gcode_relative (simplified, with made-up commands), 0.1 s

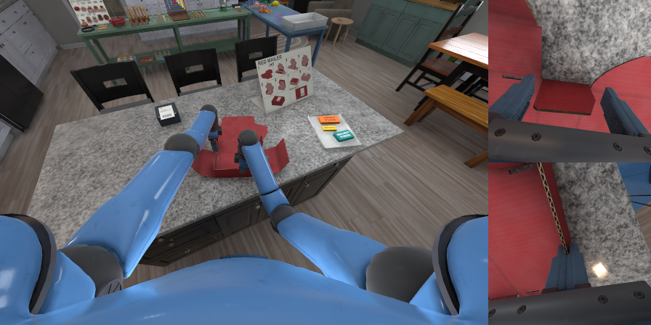R 530 7 1077, 0 10 -100, -100 0 0, 4. L 735 164 1054, 8 0 -100, 100 5 8, 94. Base. Head 0 55. Camera 96 0 1758, 58 0 -82, 0 -100 0

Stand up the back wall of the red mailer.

T1 G91 G1 X0.0 Y0.0 Z0.0 A0.0 B0.0 C0.0 S0.5
T2 G91 G1 X-5.4 Y-0.7 Z1.9 A0.0 B1.4 C0.0 S94.0
